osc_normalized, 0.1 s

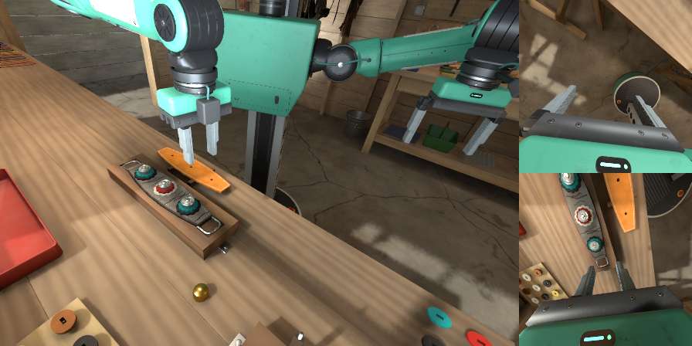R 597 18 185, -1 0 -100, -86 51 1, 40. L 414 474 216, 0 0 -100, 0 -100 0, 110. Base. Camera 938 207 430, -78 -16 -60, -27 96 8

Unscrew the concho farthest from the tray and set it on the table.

[0.012, -0.027, -0.063, -0.003, -0.012, -0.355, 0.27, 0.000, 0.000, 0.000, 0.000, 0.000, 0.000, -1.00, 0.000, 0.000, 0.000]
